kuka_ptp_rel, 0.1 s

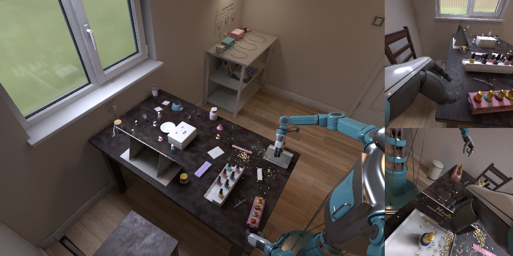R joints 49 55 -58 71 108 -74 -79, 427 -337 852, -18 2 -98, 13 99 0, 26, tips 15 26 124, 21 67 126, 4 67 125. L joints 6 65 -32 114 36 -23 78, 440 255 892, 16 -65 -74, -97 -23 0, 21, tips 15 -21 124, 15 -73 126, 7 -43 74. Torso joints 356. Base. Camera 522 787 2058, 31 -64 -71, -90 -44 0

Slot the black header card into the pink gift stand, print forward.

R: GRIP(18.3)
R: SET_thumb({thumb_x 0.1, thumb_y 1.5, thumb_z 0.0})
R: SET_index({index_x 0.0, index_y -2.5, index_z -0.4})
R: SET_middle({middle_x 0.0, middle_y -2.1, middle_z 0.1})
L: GRIP(21.7)
